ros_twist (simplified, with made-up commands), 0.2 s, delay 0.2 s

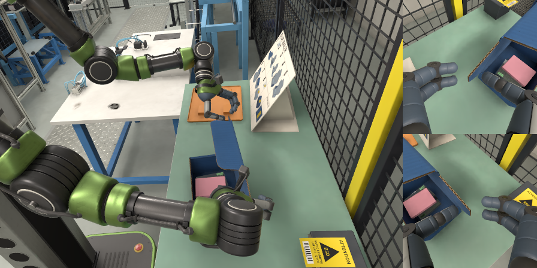R 663 -189 199, 48 57 -66, 80 -60 6, 34, tips 0 -26 130, 12 25 131, -12 25 131. L 644 155 199, 54 -52 -67, -73 -68 -6, 35, tips 0 26 129, 12 -26 131, -12 -26 131. Base. Camera 581 -629 788, -4 77 -64, 99 -3 -10

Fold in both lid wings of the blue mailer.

right_twist: {linear: {x: -0.001, y: 0.028, z: -0.031}, angular: {x: 0.00, y: 0.06, z: -0.01}}
right_gripper: {position: 0.019}
right_thumb: {thumb_x: 0.000, thumb_y: 0.016, thumb_z: 0.000}
right_index: {index_x: 0.000, index_y: -0.014, index_z: 0.000}
right_middle: {middle_x: 0.000, middle_y: -0.014, middle_z: 0.000}
left_twist: {linear: {x: 0.005, y: -0.027, z: -0.030}, angular: {x: 0.00, y: 0.05, z: -0.01}}
left_gripper: {position: 0.020}
left_thumb: {thumb_x: 0.000, thumb_y: -0.015, thumb_z: 0.000}
left_index: {index_x: 0.000, index_y: 0.014, index_z: 0.000}
left_middle: {middle_x: 0.000, middle_y: 0.014, middle_z: 0.000}
cmd_vel: {linear: {x: 0.000, y: 0.000}, angular: {z: 0.00}}
